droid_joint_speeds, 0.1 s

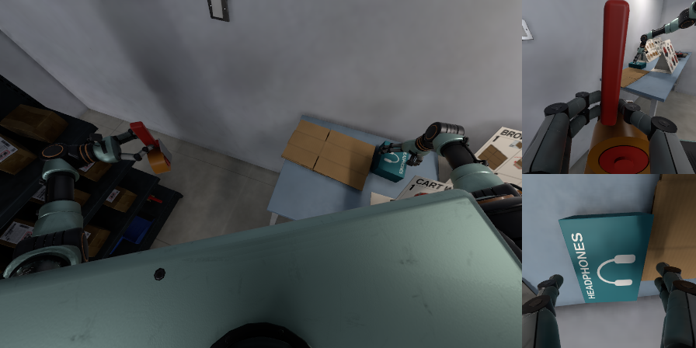R joints 3 55 57 55 -60 -78, 409 -698 85, 19 -15 -97, 63 78 0, 126, tips 0 -75 145, 12 74 146, -12 74 146. L joints 24 33 57 109 -95 -14, 550 298 268, 20 -96 -19, -97 -18 -15, 16, tips 0 17 145, 12 -16 146, -12 -16 146. Torso joints 867. Base. Camera 114 -12 787, 42 -8 -90, -19 -98 0

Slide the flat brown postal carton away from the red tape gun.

[-0.23, 0.03, 0.59, -0.20, -0.08, 0.50, 0.00, 0.000, 0.000, 0.000, 0.000, 0.000, 0.000, 0.000, 0.000, 0.000, -0.01, 0.00, 0.01, 0.01, 0.00, 0.00, 0.99, 0.000, 0.000, 0.000, 0.000, 0.000, 0.000, 0.000, 0.000, 0.000, 0.000, 0.000, 0.000, 0.00]
